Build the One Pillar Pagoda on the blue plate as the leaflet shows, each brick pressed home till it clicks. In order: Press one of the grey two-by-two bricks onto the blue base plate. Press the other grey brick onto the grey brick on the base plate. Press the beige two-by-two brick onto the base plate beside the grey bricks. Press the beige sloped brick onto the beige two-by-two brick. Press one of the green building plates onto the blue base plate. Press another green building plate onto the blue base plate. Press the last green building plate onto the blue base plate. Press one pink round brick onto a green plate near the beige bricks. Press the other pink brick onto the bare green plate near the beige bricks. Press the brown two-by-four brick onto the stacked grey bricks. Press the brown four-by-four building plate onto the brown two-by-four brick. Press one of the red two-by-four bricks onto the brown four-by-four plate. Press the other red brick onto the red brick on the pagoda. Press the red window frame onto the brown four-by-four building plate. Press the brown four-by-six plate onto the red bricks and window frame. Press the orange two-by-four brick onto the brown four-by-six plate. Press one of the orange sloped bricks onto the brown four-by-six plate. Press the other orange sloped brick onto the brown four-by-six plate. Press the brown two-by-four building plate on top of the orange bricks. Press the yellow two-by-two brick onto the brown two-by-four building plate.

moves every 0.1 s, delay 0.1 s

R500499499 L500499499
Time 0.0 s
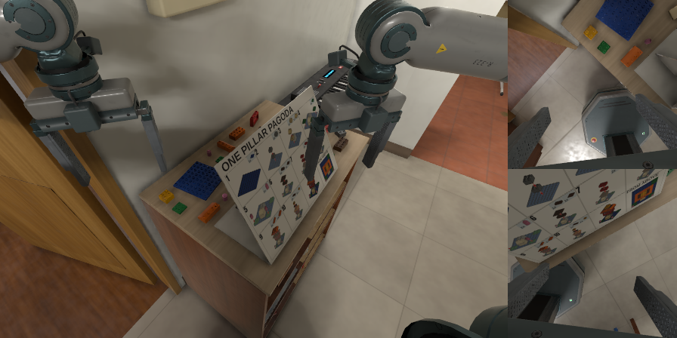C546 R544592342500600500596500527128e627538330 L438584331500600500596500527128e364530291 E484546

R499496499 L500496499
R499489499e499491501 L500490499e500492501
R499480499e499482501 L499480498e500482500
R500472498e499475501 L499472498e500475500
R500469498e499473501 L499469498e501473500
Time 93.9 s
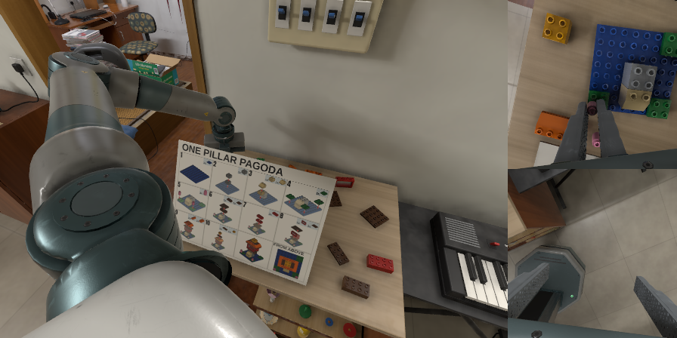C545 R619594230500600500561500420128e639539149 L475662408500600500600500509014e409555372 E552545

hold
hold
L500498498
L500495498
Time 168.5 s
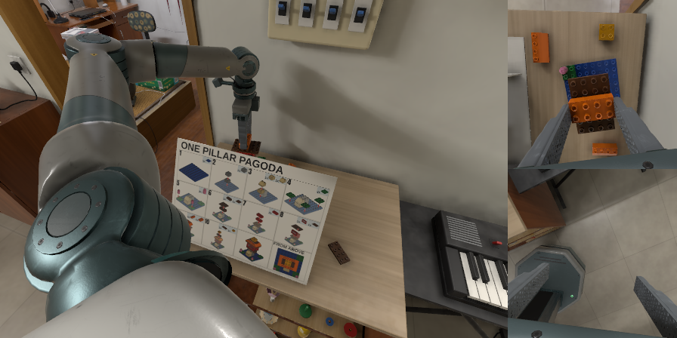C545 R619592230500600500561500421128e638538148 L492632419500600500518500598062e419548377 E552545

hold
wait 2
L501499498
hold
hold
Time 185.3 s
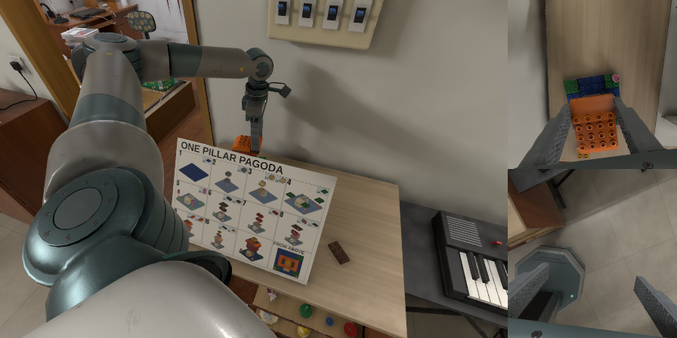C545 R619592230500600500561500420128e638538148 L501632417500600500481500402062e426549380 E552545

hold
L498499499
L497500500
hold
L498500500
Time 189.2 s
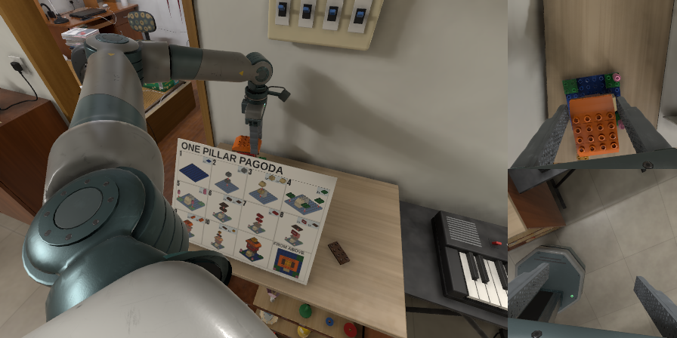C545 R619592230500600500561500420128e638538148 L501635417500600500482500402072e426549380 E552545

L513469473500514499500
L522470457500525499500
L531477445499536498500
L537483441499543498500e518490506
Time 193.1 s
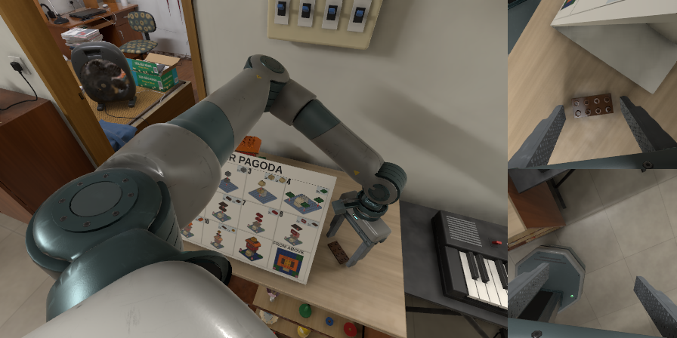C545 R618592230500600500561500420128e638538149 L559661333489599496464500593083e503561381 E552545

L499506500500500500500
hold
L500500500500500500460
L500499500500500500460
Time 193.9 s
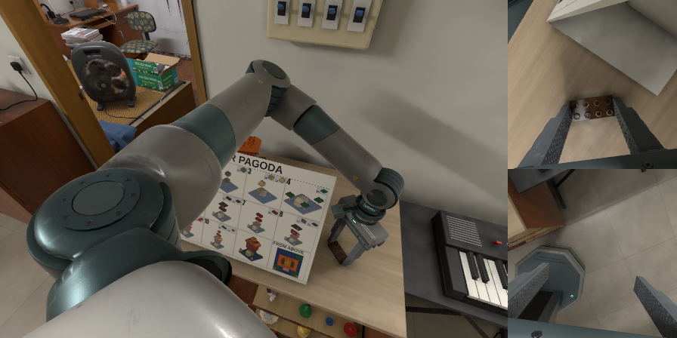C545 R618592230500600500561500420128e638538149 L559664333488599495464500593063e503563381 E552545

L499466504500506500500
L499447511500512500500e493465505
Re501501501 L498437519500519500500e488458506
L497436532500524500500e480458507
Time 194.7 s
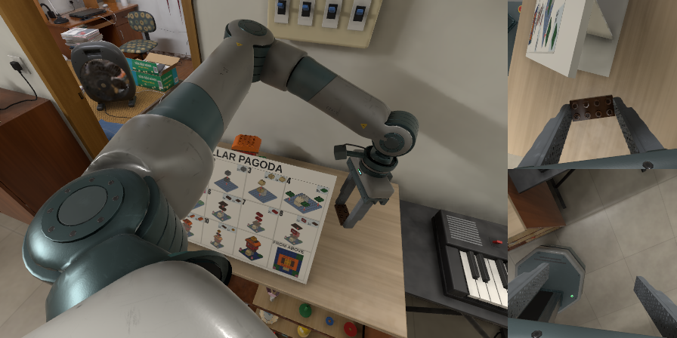C545 R618591230500600500561500420128e638538149 L558634348488599500502500600063e493543384 E552545

L468475563500538500500
L456480557501540500500
L447483550501541500500
L441485544501541500500
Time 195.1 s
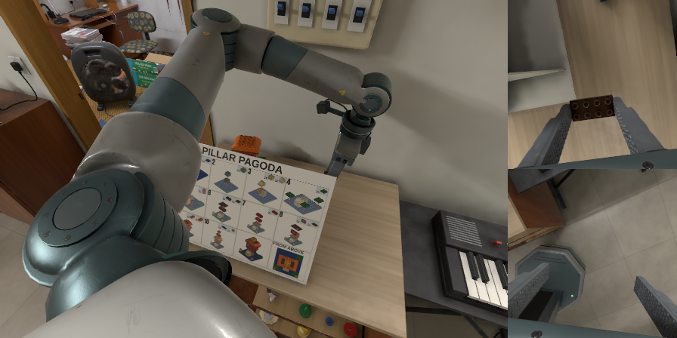C545 R618592230500600500561500420128e638538148 L549625370489599505545501589063e475540387 E552545

L438487540500540500500e427501496
L437489538500539501500
L437490537500538501500
L438491540501537501500
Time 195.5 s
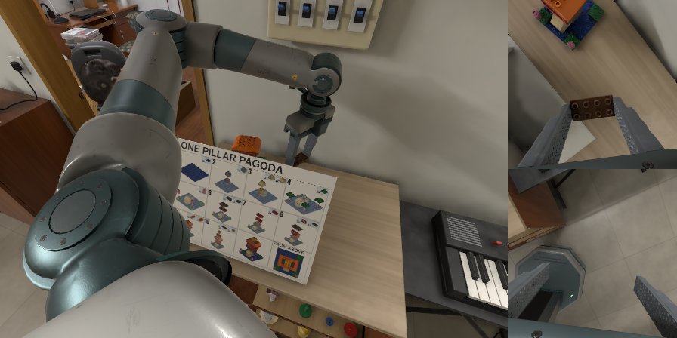C545 R618592230500600500561500420128e638538148 L528620385494599510582500558063e449540386 E552545

L441491544501536501500
L444493549501534501500
L449497552500531501500
L456506551500527500500
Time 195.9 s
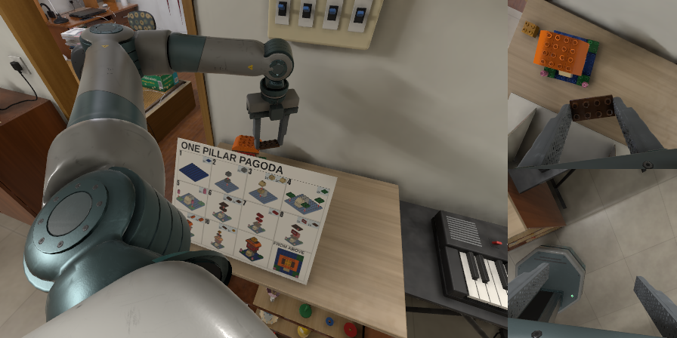C545 R619592230500600500561500420128e639538148 L508618400498599512598500518063e425545380 E552545

L463517547501523500500
L474526534501518500500
L485529520501513500500
L494522508501508501500
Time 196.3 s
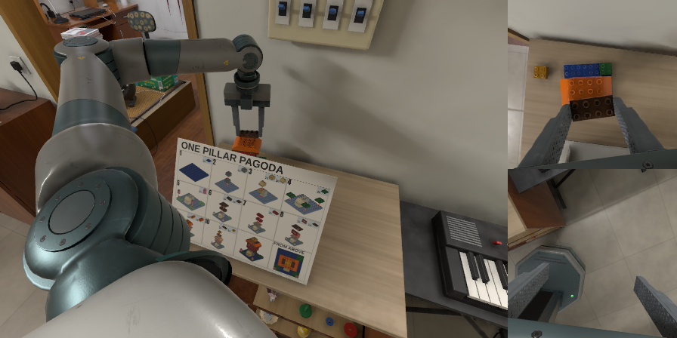C545 R619592230500600500561500420128e639538148 L494622417502599511599499489063e415549375 E552545

hold
hold
hold
hold
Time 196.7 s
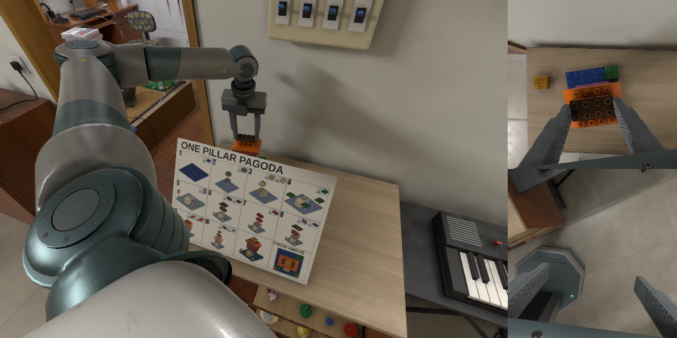C545 R619592230500600500561500420128e639538148 L492628419502599512598501482063e415550375 E552545

hold
L501498498
L501498497
hold
hold
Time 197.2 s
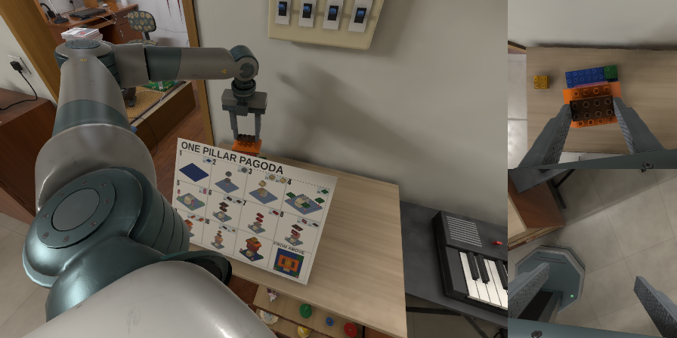C545 R619592230500600500561500420128e639538148 L493628419502599512598500482063e415550375 E552545

hold
L500500499
L500501499
L500502499
L500502499
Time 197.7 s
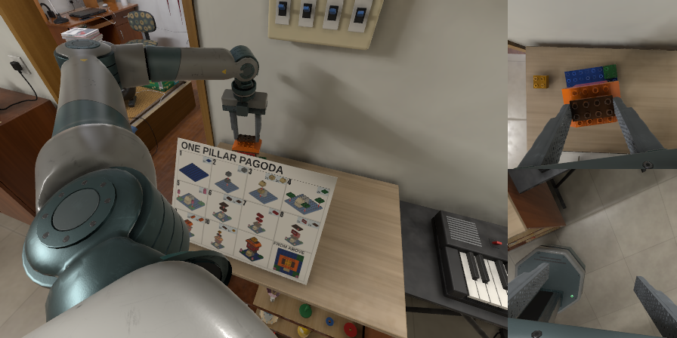C545 R619592230500600500561500420128e639538149 L493629419502599512598500482063e415550375 E552545

L500502499
L500502498
L499501498
hold
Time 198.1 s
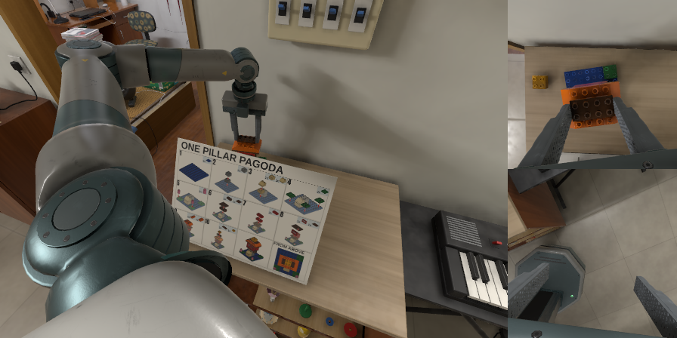C545 R619592230500600500561500420128e639538149 L493630419502599512598500482063e415550375 E552545

L500500498500500499500
L501500499
L500500500
L499500501
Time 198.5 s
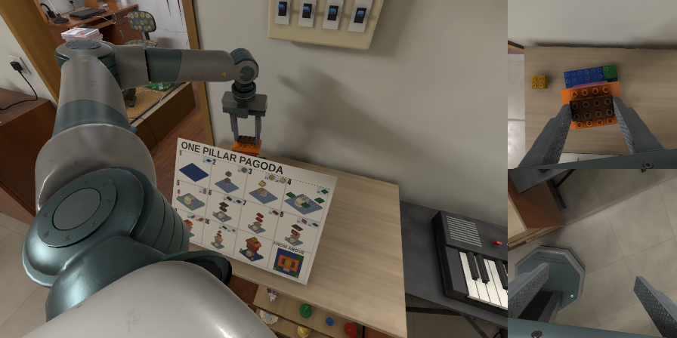C545 R619592230500600500561500420128e639538149 L493630419502599512598500482063e415550375 E552545

L498504500
L498508499
L497512498
L496516499499500501500
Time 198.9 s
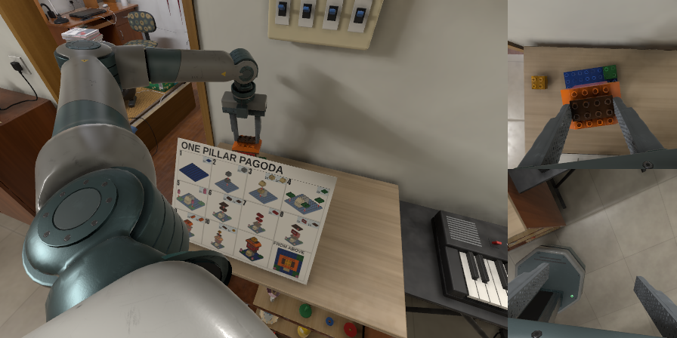C545 R619592230500600500561500420128e639538149 L493630419503599512598500482063e415551376 E552545

L496516499
hold
hold
hold
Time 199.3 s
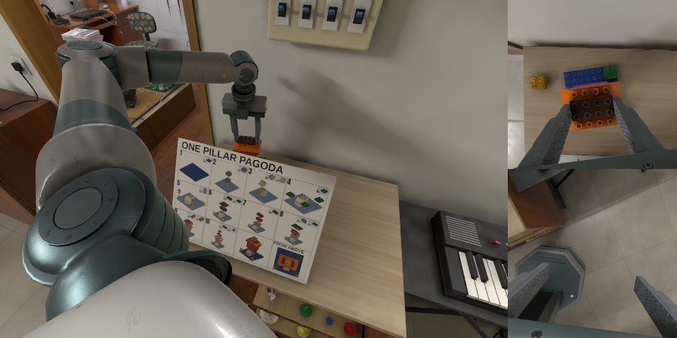C545 R619592230500600500561500420128e639538150 L493631420502599512598500482063e415551377 E552545

L498506499
L499500499500500500500
L499499498
L499499499500500500510
hold
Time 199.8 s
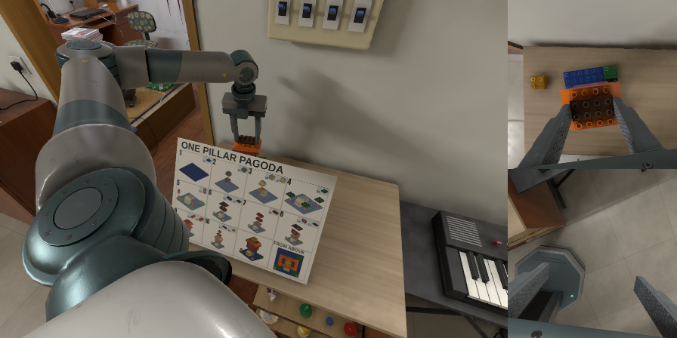C545 R619592230500600500561500420128e639538149 L493631419502599512598500482063e415551375 E552545

hold
L500498498
L500496499
L498486502
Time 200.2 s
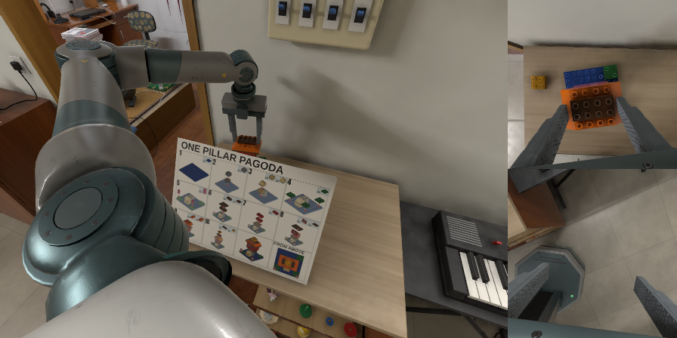C545 R619592230500600500561500420128e639538149 L493631419502599512598500482073e415551375 E552545

L493476507500500500492
L480476518500499500500
L465484528499499500482
L449500530497499501500
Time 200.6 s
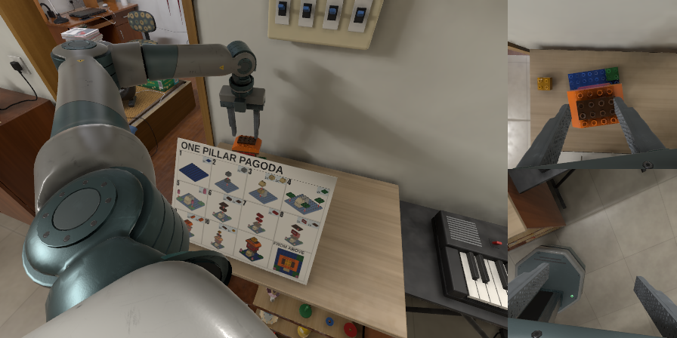C545 R619592230500600500561500420128e639538149 L491625421502599512598500482065e413550374 E552545

L441513526495501501495
L445531522494504501500
L457546520494508501500
L472560516495511502500
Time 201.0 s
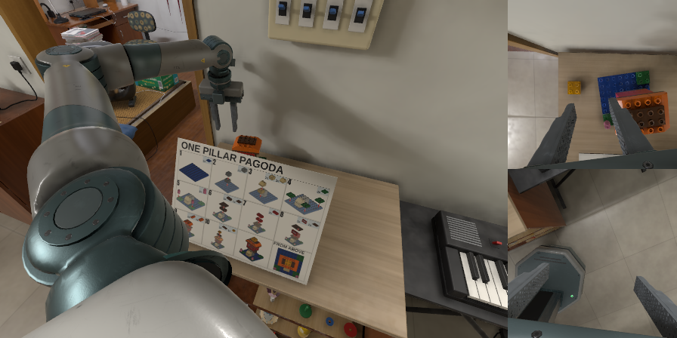C545 R619592230500600500561500420128e639538149 L473628431502600506598499481050e408552371 E552545

Re499500501 L484565510496512502500e523502514
L492559504498509502500
L496546502
L497529500
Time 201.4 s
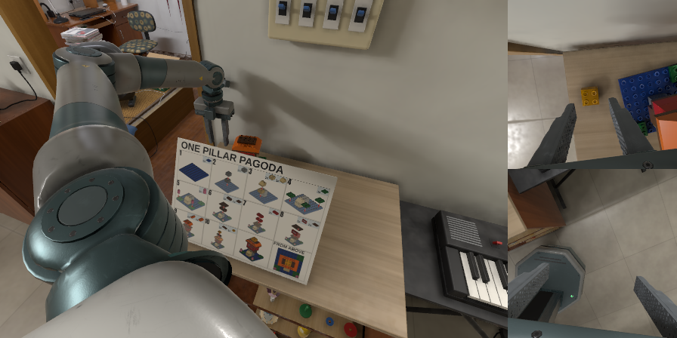C545 R619592230500600500561500420128e639538148 L465649436500600500595499469050e413553374 E552545

L499512499501501500500
hold
hold
hold
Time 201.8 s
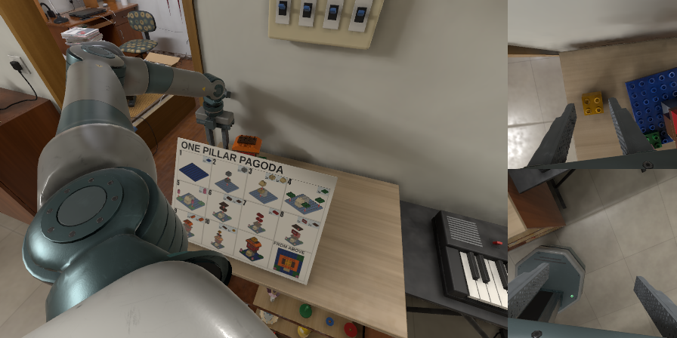C545 R619592230500600500561500420128e639537148 L465657436500600500594500467050e416553376 E552545

L500505499
L500511498
L499514498
L499513498
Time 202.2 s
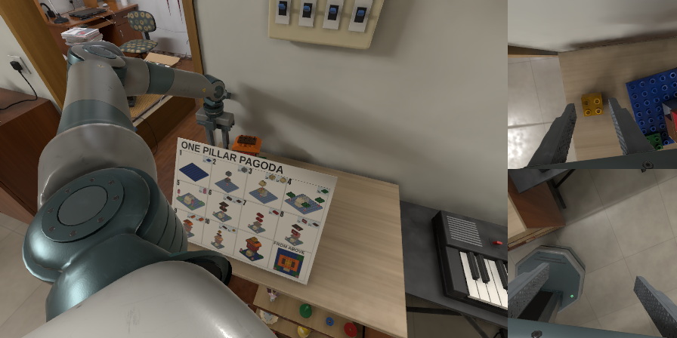C545 R619592230500600500561500420128e639537148 L465659436500600500594500467050e417554376 E552545

L500508499
L500504499
L500501499
L500500499500501500460
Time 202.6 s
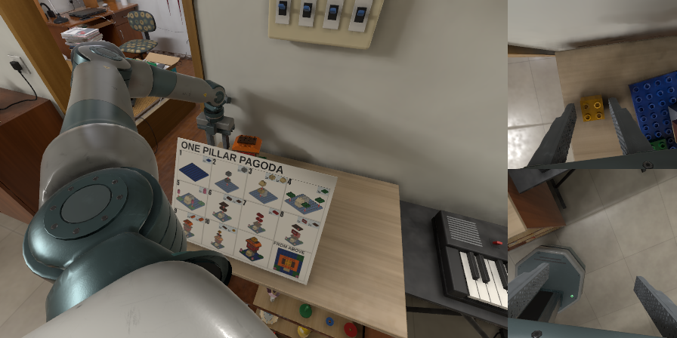C545 R619592230500600500561500420128e639537148 L464663436500600500594500467050e418554377 E552545

L500499499500501500460
L500498499500500500460
L500498498500500500490
L500495498500500500490
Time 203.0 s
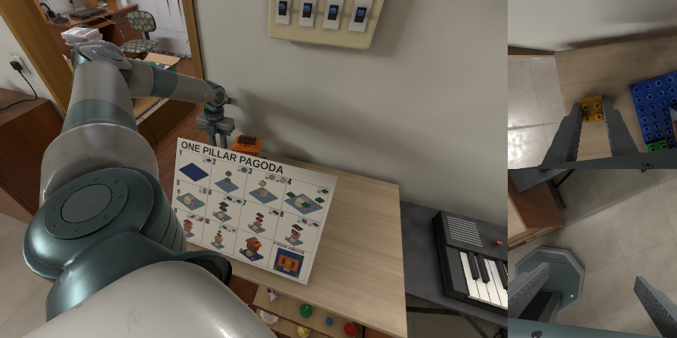C545 R619592230500600500561500420128e639537148 L464663436500600500594500466031e418554377 E552545

L500480498500500500490
L501461498500499500500
L503441497500497500500
L507430494500495500500
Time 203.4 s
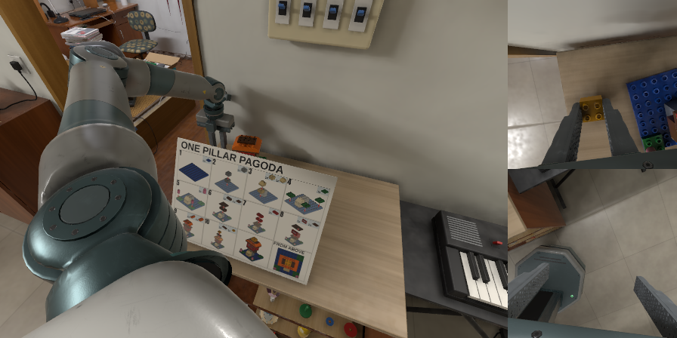C545 R619592230500600500561500420128e639537148 L465658436500600500594500466030e416554375 E552545

L517427488500493500500
L529432481499493500500
L542442473499492500500
L551452467499493500500
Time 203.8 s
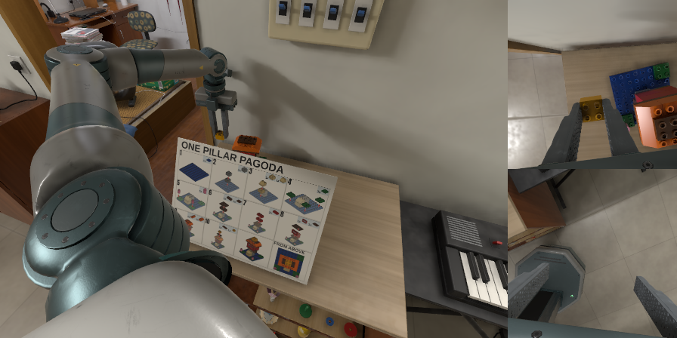C545 R619592230500600500561500420128e639538149 L470634433501600501596500473030e411552373 E552545

L554466465500494500500
L549480467499496500500e524488511
L535500476499497500500
L521514486
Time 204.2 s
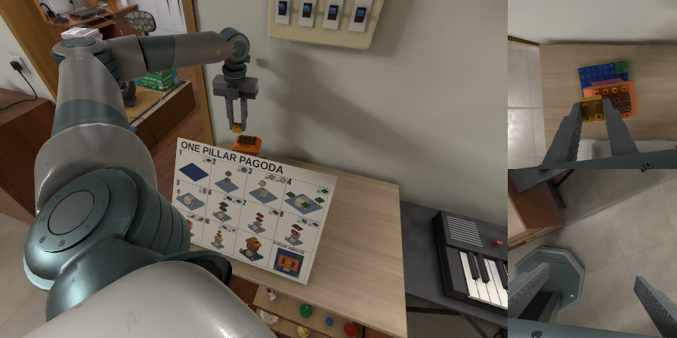C545 R619592230500600500561500420128e639538149 L487621422500600501598500480030e416549376 E552545

L508516493
L503509497
hold
hold
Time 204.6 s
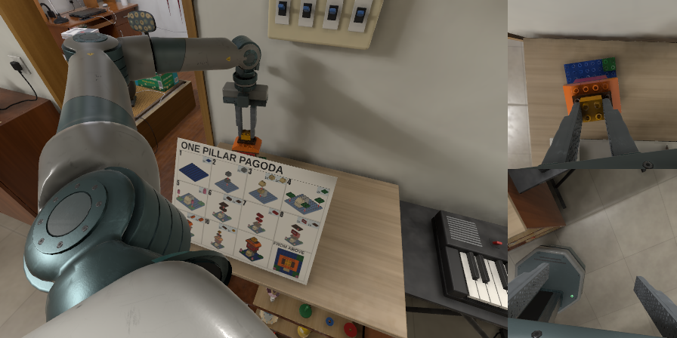C545 R619592230500600500561500420128e639538148 L493625418500600500598500482030e419548377 E552545

hold
L500500499
L500502499
L500503499501501500500
L500503499
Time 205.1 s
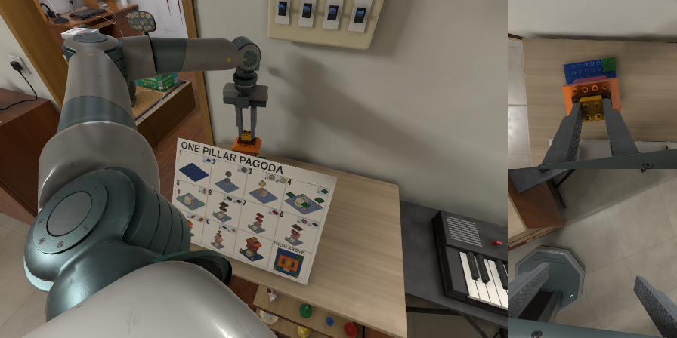C545 R619592230500600500561500420128e639538148 L493626419500600500598500482030e419548377 E552545

L499502498
L499502498500500500500
L499501498
L499500498
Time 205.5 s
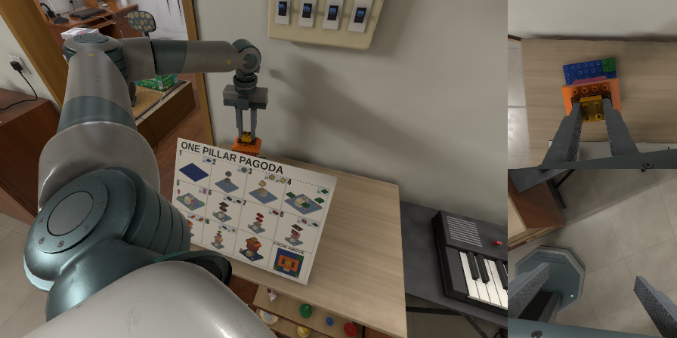C545 R619592230500600500561500420128e639538148 L493627418500600500598500481030e419548377 E552545

L500499498
L501499499
L500499500
L499500501
L498504500
